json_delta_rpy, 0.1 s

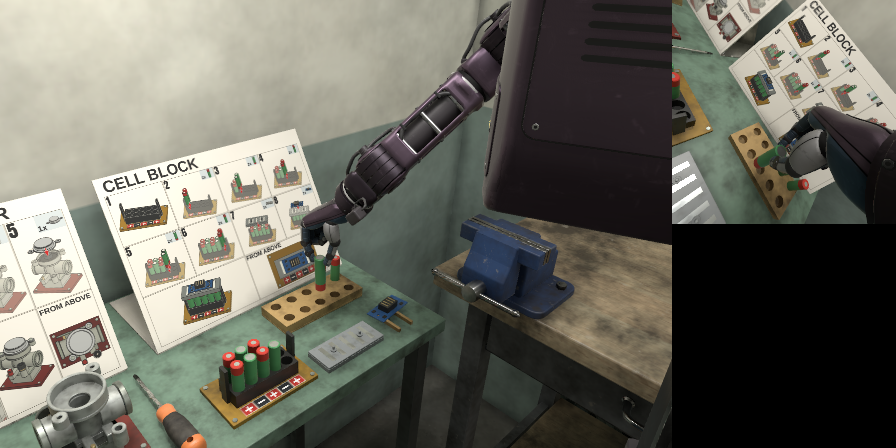R 414 -325 933, 0 0 -100, 100 -3 0, 5, tips 12 27 105, 13 53 106, 6 37 56, -9 34 50, -18 34 45. Camera 79 393 1415, 35 -81 -47, -92 -40 2

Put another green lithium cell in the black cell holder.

{"arm": {"position": {"x": 4.2, "y": 21.6, "z": -0.5}, "rotation": {"roll": -0.1, "pitch": -0.1, "yaw": 3.5}, "grip": 0.00}}
